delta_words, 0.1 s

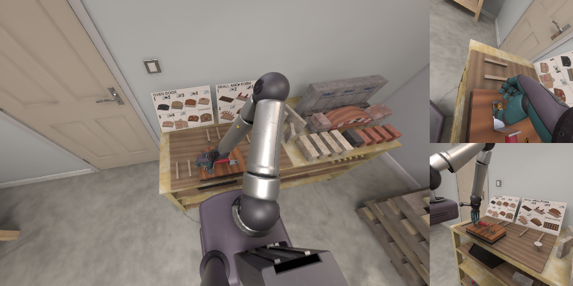R -61 804 366, 8 100 -3, -94 8 33, 34, tips 15 24 124, 21 76 123, 3 69 126, -13 69 122, -28 68 109. Base. Camera 1681, 0 83 56, 100 0 0

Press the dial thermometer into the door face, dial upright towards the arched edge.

R up 13 near 1 tipaway 0 close 5t500501500i500493502m500500500r500500500l500502500 B500500500
